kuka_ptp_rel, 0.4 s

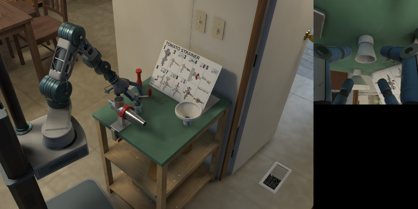R joints -62 40 29 131 36 1 15, 536 92 865, 45 -46 -77, 89 12 45, 81, tips 0 -50 158, 50 0 158, 0 50 158, -50 0 158. Torso joints 587. Base. Camera -181 -1088 2031, 45 61 -66, 81 -59 0

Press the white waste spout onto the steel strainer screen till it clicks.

PTP_REL {A1 3.58, A2 -0.22, A3 7.32, A4 -2.91, A5 -0.97, A6 -5.49, A7 -0.01}
GRIP(81.2)
